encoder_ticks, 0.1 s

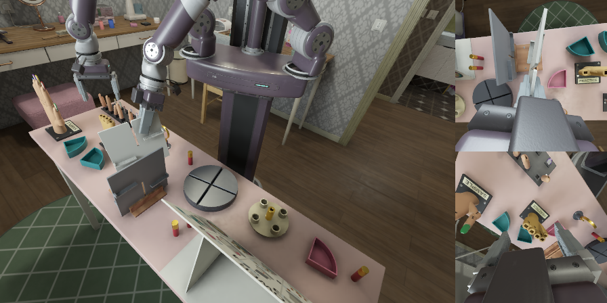R joints 56 28 21 109 0 22 97, 260 -480 202, 0 0 -100, -46 89 0, 94. L joints -60 48 13 81 139 -23 -125, 384 -250 203, 39 -15 -91, -62 -77 -14, 9. Torso joints 784. Base. Camera 871 96 618, -74 -12 -66, -24 97 9
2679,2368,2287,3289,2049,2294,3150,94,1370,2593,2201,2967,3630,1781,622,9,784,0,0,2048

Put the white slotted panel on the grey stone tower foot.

2679,2368,2288,3289,2048,2293,3151,94,1353,2517,2221,3076,3623,1797,555,0,784,0,0,2048
